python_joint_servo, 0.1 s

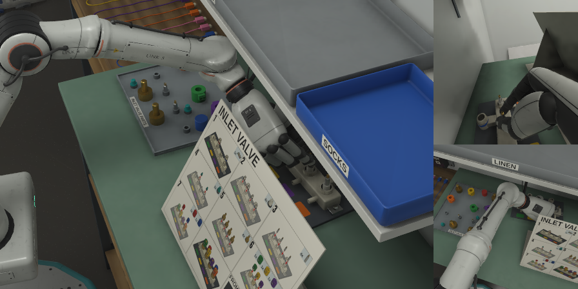R joints -7 29 86 -81 66 137, 813 -100 88, 66 -14 -74, -18 -98 2, 0, tips 22 52 177, 23 78 178, 9 64 89, -14 60 79, -31 59 72. Torso joints 320. Base. Camera 407 -1131 1130, 14 72 -68, 98 -22 -3
arm.servo_j([-0.114, 0.502, 1.502, -1.414, 1.159, 2.383])
arm.gripper.move(0.000)
arm.move_thumb(0.022, 0.052, 0.177)
arm.move_index(0.023, 0.078, 0.178)
arm.move_middle(0.009, 0.064, 0.089)
arm.move_ring(-0.014, 0.060, 0.079)
arm.move_little(-0.031, 0.059, 0.072)
torso.move(0.320)
base.move(0.000, 0.000, 0.000)

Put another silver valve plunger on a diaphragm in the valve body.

arm.servo_j([-0.120, 0.487, 1.559, -1.470, 1.123, 2.501])
arm.move_thumb(0.023, 0.062, 0.174)
arm.move_index(0.025, 0.068, 0.174)
arm.move_middle(0.009, 0.063, 0.089)
arm.move_little(-0.030, 0.059, 0.072)
